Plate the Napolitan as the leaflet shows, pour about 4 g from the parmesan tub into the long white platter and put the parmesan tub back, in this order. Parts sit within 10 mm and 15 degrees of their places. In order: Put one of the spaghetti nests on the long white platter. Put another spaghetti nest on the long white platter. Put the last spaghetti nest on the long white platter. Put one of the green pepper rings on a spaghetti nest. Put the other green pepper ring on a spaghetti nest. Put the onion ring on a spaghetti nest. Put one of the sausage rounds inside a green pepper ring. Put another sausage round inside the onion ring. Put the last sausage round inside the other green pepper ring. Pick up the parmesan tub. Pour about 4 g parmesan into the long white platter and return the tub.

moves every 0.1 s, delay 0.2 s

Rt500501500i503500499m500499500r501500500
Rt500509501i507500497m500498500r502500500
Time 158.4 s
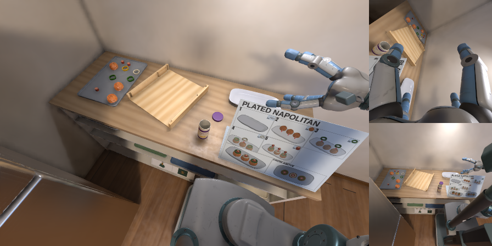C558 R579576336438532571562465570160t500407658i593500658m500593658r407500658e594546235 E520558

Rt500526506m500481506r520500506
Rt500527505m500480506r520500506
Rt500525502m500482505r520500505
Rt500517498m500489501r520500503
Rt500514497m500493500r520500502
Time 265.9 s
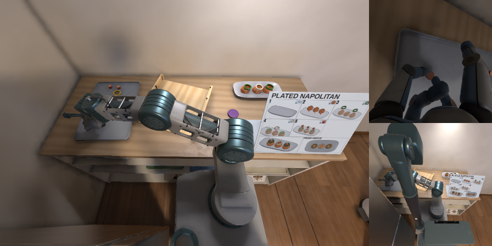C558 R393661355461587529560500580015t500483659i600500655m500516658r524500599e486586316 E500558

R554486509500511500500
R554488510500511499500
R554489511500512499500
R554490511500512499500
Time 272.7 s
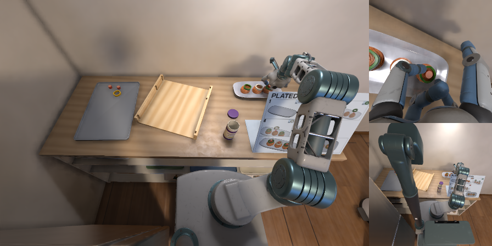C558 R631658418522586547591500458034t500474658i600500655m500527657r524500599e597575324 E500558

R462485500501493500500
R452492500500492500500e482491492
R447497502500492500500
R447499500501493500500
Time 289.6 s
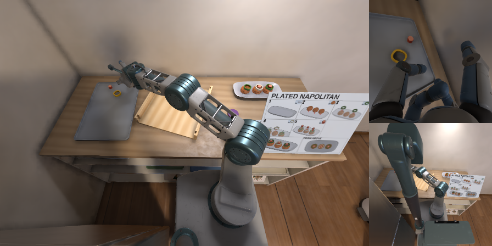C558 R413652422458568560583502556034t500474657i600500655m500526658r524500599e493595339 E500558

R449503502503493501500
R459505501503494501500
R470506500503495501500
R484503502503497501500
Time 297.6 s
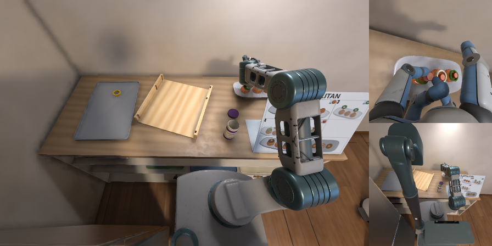C558 R597652418541572556580500440015t500483657i600500655m500517658r524500598e572571321 E500558

R499512500500499499500
R500506499
R500501500500500500500
R500500500
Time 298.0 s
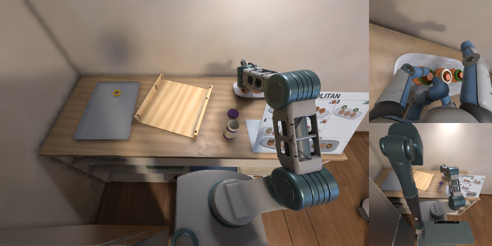C558 R597658418541572556581499441015t500483657i600500655m500517658r524500598e572573322 E500558

hold
Rt500489500m500508499
Rt500489497
Rt500489496
Rt500486498m500508499
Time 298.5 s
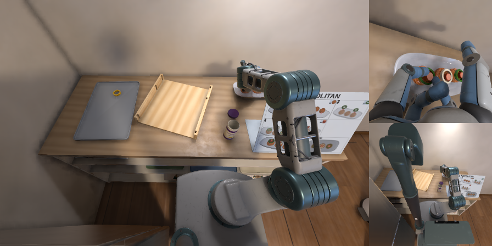C558 R597658418541572556580500441021t500479657i600500655m500519657r524500598e572573322 E500558

Rt500481502m500509500
Rt500485503m500511500
Rm500512501
Rt500498501m500513501
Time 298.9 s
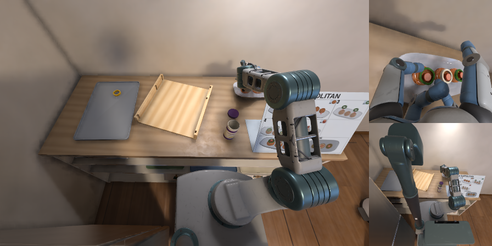C558 R597658418541572556580500441051t500459656i600500655m500530657r524500598e572573322 E500558

Rm500510501
hold
hold
R500481500t500502501i482500503m500500499r467500546
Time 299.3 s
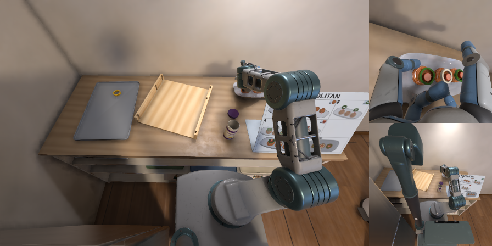C558 R597658418541572556580500441069t500455657i600500655m500543658r524500598e572573322 E500558

R500461500t500501500m500499500r433500559
R498451496502501504500t500501500i484500502
R495452493504502507500i488500500
R492452489505502509500i489500500
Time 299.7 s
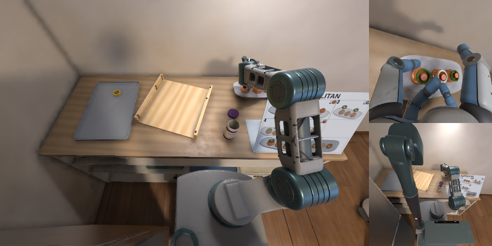C558 R597647417541572556580501441068t500456658i585500658m500544657r488500646e573567317 E500558

R489453487506502511500i489500500
R487454485506503512500i489500500
R486455484506503512500i489500500
R484457482507503513500i489500500
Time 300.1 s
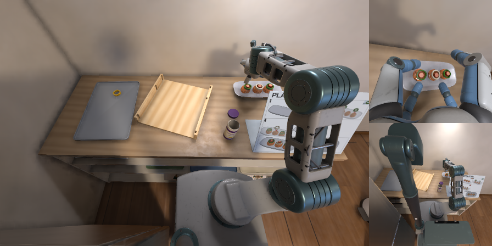C558 R592626413532572561577517439068t500456657i572500658m500543658r457500657e576557304 E500558

R484461480507503514500i489500500
R484467480507503515500i489500500
R483474481508503515500i489500500
R483479480508503515500i488500500
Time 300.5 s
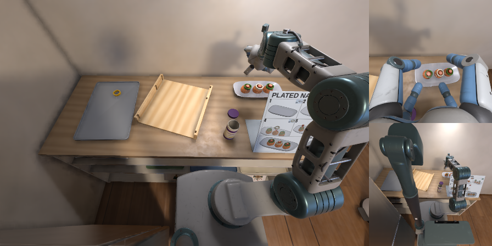C558 R585608405521571568569538438068t500456657i559500658m500543658r457500657e578551289 E500558

R483482479508503515500i493500500e501495466
R483484479508503515500t500505499i496500499m500494498r506500499
R482484479508503515500t500501500i495500499m500501500r499500500
R483486481508502515500t500499500m500501500
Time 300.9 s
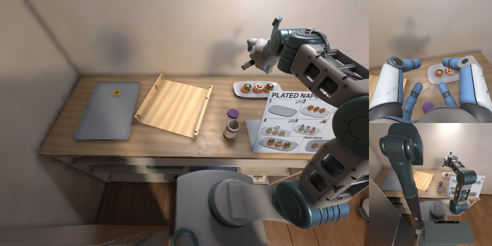C558 R578600396510565575555560441068t500456657i548500658m500543658r457500657e579549274 E500558

R485487482507502514500
R489490486506502511500i498500500
R493494492504502508500
R496497496502501505500
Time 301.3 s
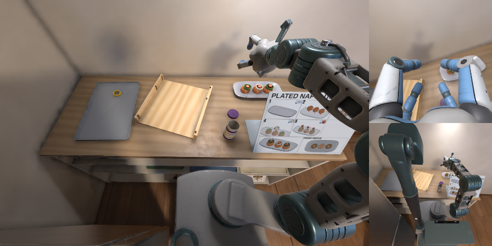C558 R570593388500556583538576448067t500457657i544500657m500543657r457500657e579547263 E500558

R499498498501500503500
hold
R500500500
hold
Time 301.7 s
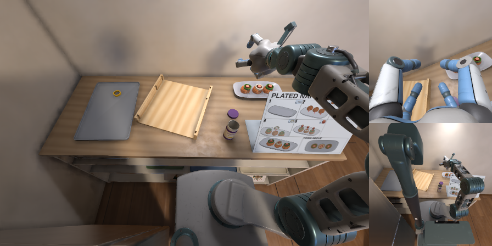C558 R569592386498554584532580450068t500456657i543500657m500543657r456500657e579546261 E500558

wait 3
R500500502 B499500500
R500500503 B498500500
R500500503 B497500500
R500500504 B495500500
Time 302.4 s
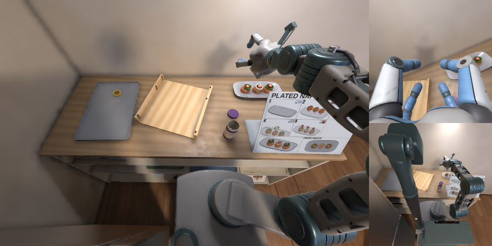C558 R569592387497554584532580450068t500456657i543500657m500543657r456500657e579546261 E500558

R500500506 B494500500
R500500507 B493500500
R500500508 B492500501
R500499508 B492500501
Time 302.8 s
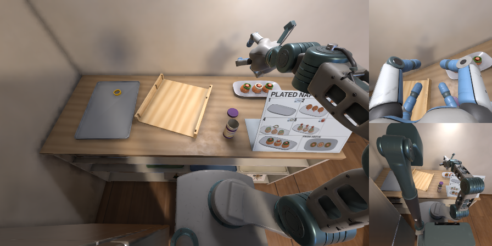C558 R569592389497554584532580450068t500456657i543500657m500543657r456500657e579547263 E500558

R500500509 B491500500
R499501512 B489500500
R500499512 B488500500
R500499512 B488500500
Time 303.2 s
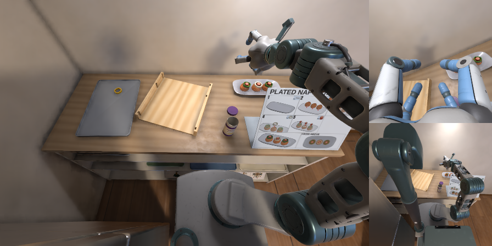C558 R569592393497554584532580450068t500456657i543500657m500543657r456500657e579547267 E500558

R500500513 B487500500
R501500514 B487500501
R500499514 B486500501
R500500516 B485500500
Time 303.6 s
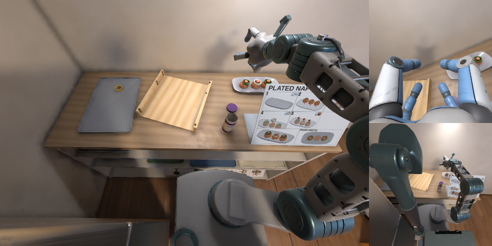C558 R569592398497554584532580449068t500456657i543500657m500543657r456500657e580548273 E500558

R499500515 B485500500
R500500516 B484500500
R500501517 B484500501
R500499516 B484500501
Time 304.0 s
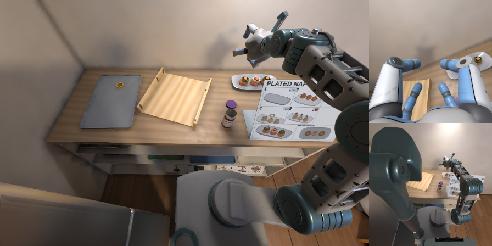C558 R569592405497554584532580450068t500456657i543500657m500543657r456500657e579550279 E500558

R500500517 B484500500
R500500517 B483500500
R500500516 B483500500
R500499516 B483500500
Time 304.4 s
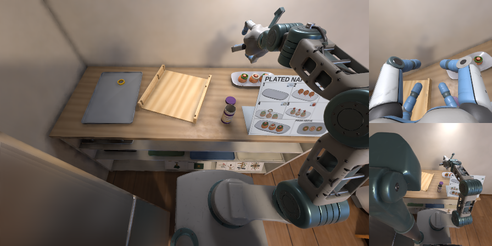C558 R569592413497554584532580449068t500456657i543500657m500543657r456500657e579551286 E500558

R500500517 B484500500
R500500517e498509516 B484500501
R500500516 B484500501
R500500514 B485500500
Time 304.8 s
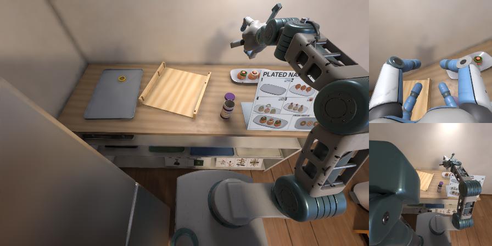C558 R569592420497554584532580450068t500456657i543500657m500543657r456500657e579554294 E500558

R500500516 B485500500
R500501516 B485500500
R500499513 B486500500
R500500513 B487500500
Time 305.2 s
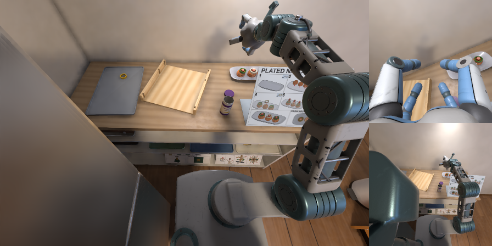C558 R569593427497554584532580449068t500456657i543500657m500543657r456500657e578557300 E500558

R500500514 B488500501
R499500512 B488500501
R500500511 B489500500
R500499510 B490500500
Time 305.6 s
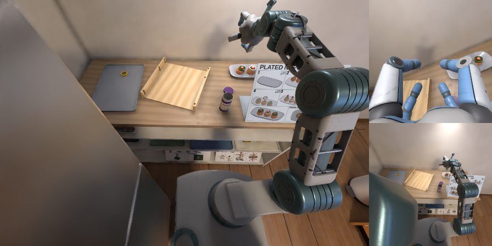C558 R569592433497554584532580450068t500456657i543500657m500543657r456500657e578559306 E500558

R500500509 B491500500
R500500508 B492500500
R500500507 B493500500
R500500507 B494500500
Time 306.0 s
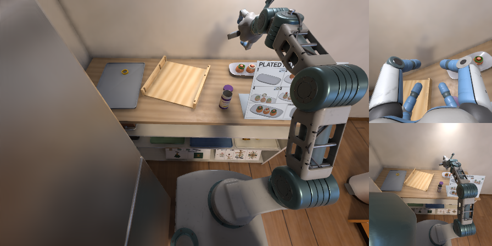C558 R569592437497554584532580450068t500456657i543500657m500543657r456500657e578560310 E500558

R500500505 B495500500
R500500503 B496500500
R500500503 B497500500
hold
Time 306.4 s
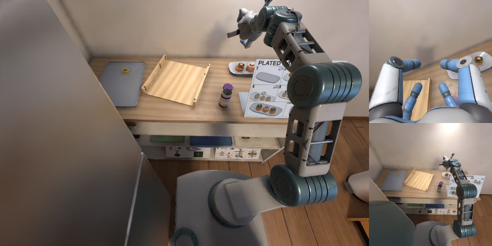C558 R569592439497554584532580450068t500456657i543500657m500543657r456500657e577561313 E500558

hold
hold
R500500500
hold
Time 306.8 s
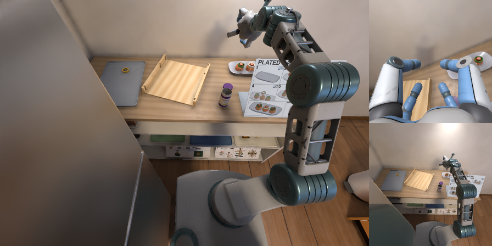C558 R569592440497554584532580450068t500456657i543500657m500543657r456500657e577561313 E500558

R500501500e500496500
Re500491500
Re501488499
Re500486501
Re501486500
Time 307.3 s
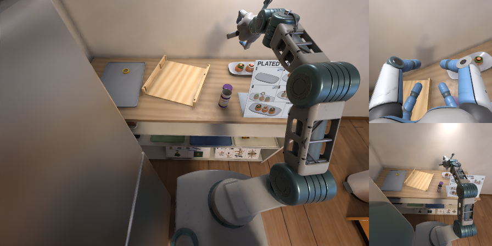C558 R569596440497554584532580450068t500456657i543500657m500543657r456500657e577561313 E500558

Re501486500
Re500486501
R500500500e500488501
Re500491501
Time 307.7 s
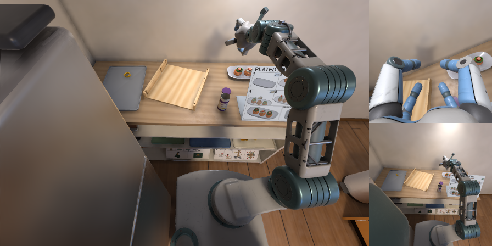C558 R569604440497554584532580450068t500456657i543500657m500543657r456500657e577563314 E500558

R500499500e500493501
Re500497501
hold
hold
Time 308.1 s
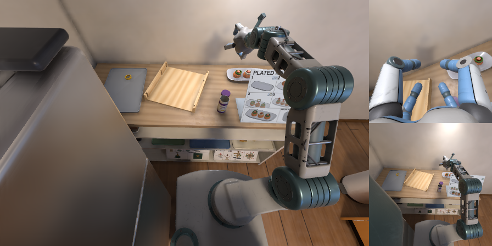C558 R569608440497554584532580450068t500456657i543500657m500543657r456500657e577564314 E500558

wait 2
Re499490501
Re499485501
Re498486501
Re497487502
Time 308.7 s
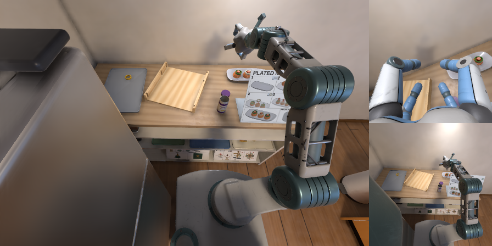C558 R569608440497554584532580450068t500456657i543500657m500543657r456500657e577561314 E500558

Re496488503
Re495488502
Re494489503
Re493490502
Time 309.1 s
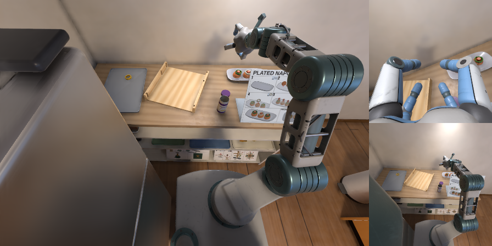C558 R569608440497554584532580450068t500456657i543500657m500543657r456500657e576555315 E500558

Re492491502
Re491492502
Re490493502
Re489494502
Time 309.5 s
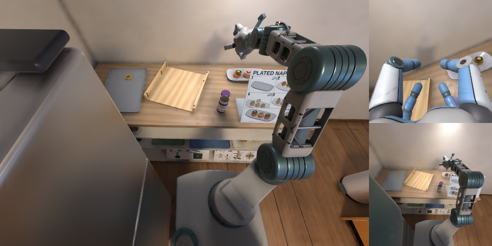C558 R569608440497554584532580450068t500456657i543500657m500543657r456500657e572551316 E500558

Re488495502
Re488496502
Re487497502
Re486497502
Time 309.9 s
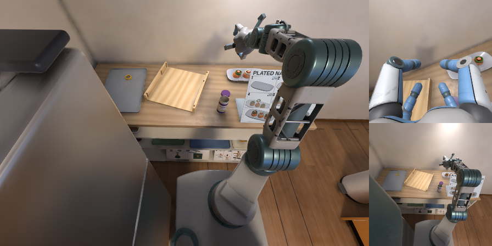C558 R569608440497554584532580450068t500456657i543500657m500543657r456500657e568549317 E500558

Re485498503
Re485498503
Re485499503
Re485499503
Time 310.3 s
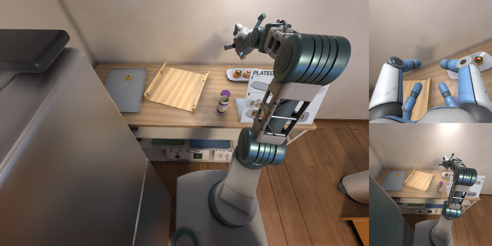C558 R569608440497554584532580450068t500456657i543500657m500543657r456500657e561548318 E500558

Re485500504
Re485500504
Re485501505
Re485501505
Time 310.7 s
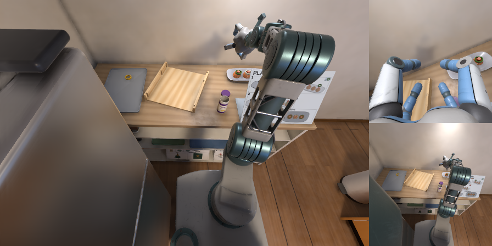C558 R569608440497554584532580450068t500456657i543500657m500543657r456500657e555548320 E500558

Re486502505
Re486503505
Re487503505
R498503495e488502500
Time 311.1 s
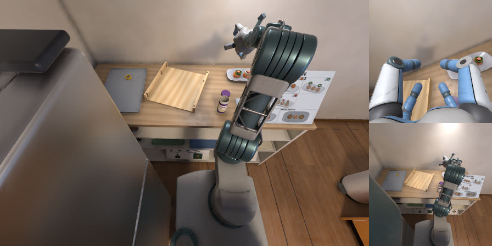C558 R569608440497554584532580450068t500456657i543500657m500543657r456500657e549549322 E500558

R495513478500500501500e488498489
R493522463501501502500
R491527455502501502500
R490530454501501502500
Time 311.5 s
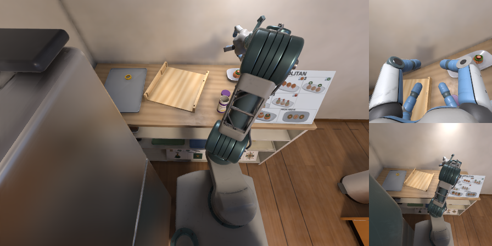C558 R568611434497553584531581450068t500456657i543500657m500543657r456500657e544548318 E500558

R490531454501500503500
R490529456501500503500
R493526463501501503500e500499495
R494523470501501503500e501502502
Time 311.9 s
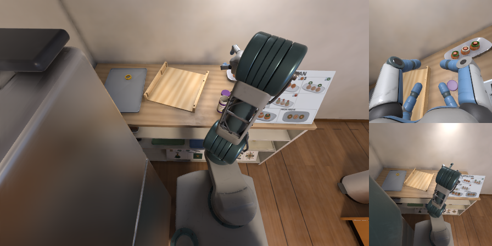C558 R564624414496551586528583452068t500456657i543500657m500543657r456500657e541546310 E500558

R494522472501500503500e503505504
R495524470501500504500e509510503
R496528468502501505500e518514500
R498533466503502506500e532523495
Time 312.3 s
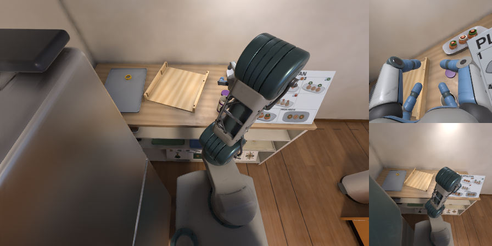C558 R560634400495549587524585454068t500456657i543500657m500543657r456500657e543548311 E500558

R501538465504502507500e539534487
R502541465504502507500e543542481
R503543467504502507500
R504541475503502507500e534549478
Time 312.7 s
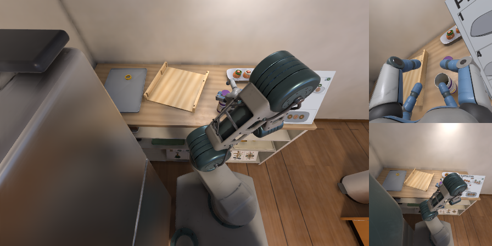C558 R559649385493544590515589458068t500456657i543500657m500543657r456500657e558562306 E500558

R503534486503502506500
R500523493502501504500
R502513498
R502507499500500501500
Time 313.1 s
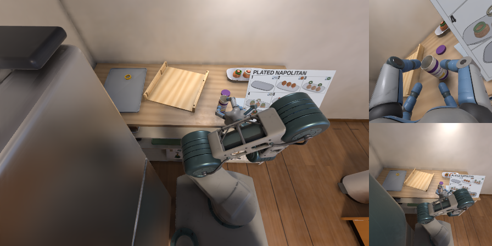C558 R560664377492538592505593463068t500456657i543500657m500543657r456500657e571580299 E500558

R499503499
hold
hold
Rt500471500i502500500m500493502r498500500
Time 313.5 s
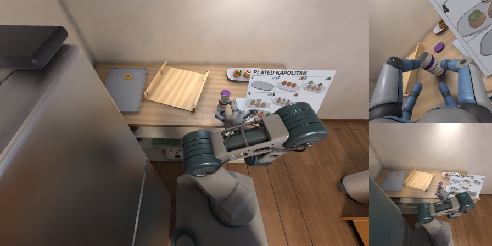C558 R560666376491537592504593463068t500456657i543500657m500543657r456500657e572582299 E500558

Rt500474502m500489500
Rt500478502m500482495
Rt500487501m500482494
Rt500488500m500482493
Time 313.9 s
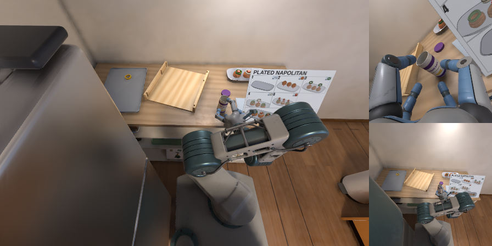C558 R560666376491537592504593463084t500433659i545500657m500536658r455500657e572582299 E500558

Rt500487499m500483492
Rt500488499m500484491
Rt500489498m500484490
Rt500491498m500485489
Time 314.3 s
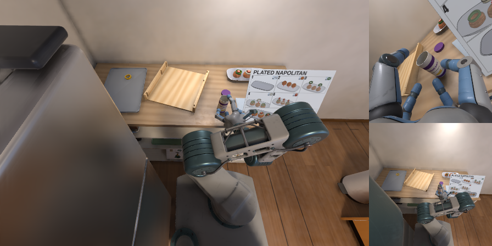C558 R560666376491537592504593463078t500417659i545500657m500515650r455500657e572582299 E500558

Rt500495499m500486489
Rm500487488
Rm500488487
R500501501m500489486
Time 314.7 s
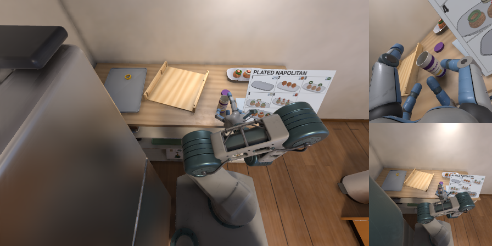C558 R560666376491537592504593463071t500407657i545500657m500497637r455500657e572582299 E500558

R500504505m500490486
R499508510m500491486
R499509513m500492485
R499509513m500493485
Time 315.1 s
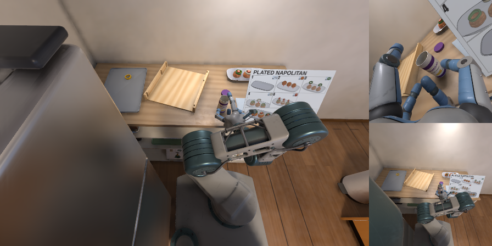C558 R560668377491537592504593463058t500407657i545500657m500484621r455500657e573584301 E500558

R499508512500501500500m500495488
R499508513m500498490
R499508513m500500492
R499507513e496505514
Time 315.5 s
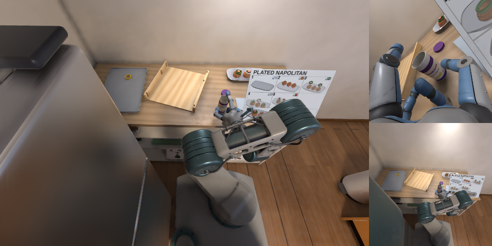C558 R560671383491537592503593463050t500407657i545500657m500476605r455500657e574588308 E500558

R498506513e493504513
R498505514e496503514
R499505514
R499503513
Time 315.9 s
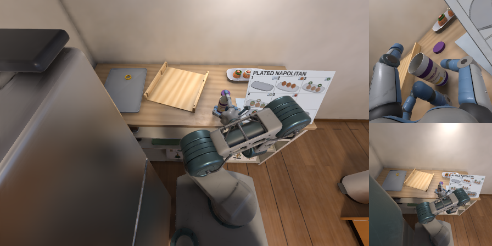C558 R559675389491537592503593463051t500407657i545500657m500477599r455500657e573591314 E500558

R499501508
hold
hold
hold
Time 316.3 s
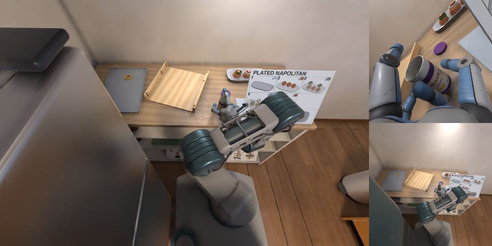C558 R559676394492537592503593463051t500407657i545500657m500477599r455500657e572592317 E500558

Ri489500501r511500501
Ri490500501r510500501
Ri489500501r510500501
Ri492500500r508500500
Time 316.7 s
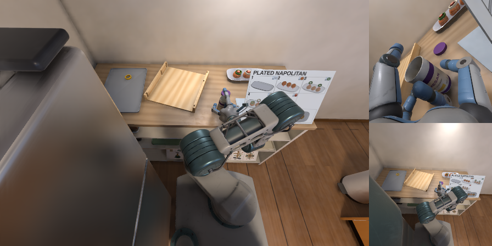C558 R559676393492537592503593463051t500407657i539500658m500477599r461500658e572592317 E500558

hold
Ri493500499r507500499
Ri490500497r510500497
Ri487500496r514500496
Ri486500494r516500494
Ri485500494r518500493
Ri483500494
